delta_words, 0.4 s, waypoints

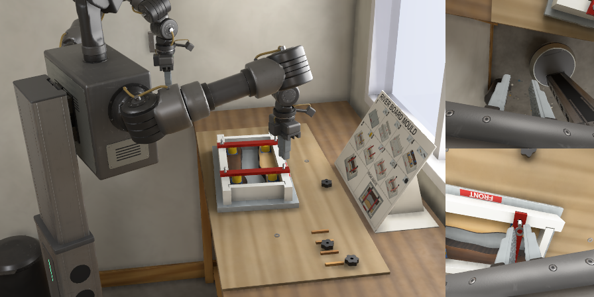R 159 881 1682, 0 100 0, 46 0 -89, 14. L -219 768 2019, 0 100 0, 5 0 -100, 32. Base. Camera 1904, -2 45 89, 100 4 0

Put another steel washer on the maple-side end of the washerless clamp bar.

R down 12 tipaway 0 close 14 L right 0 B500500500
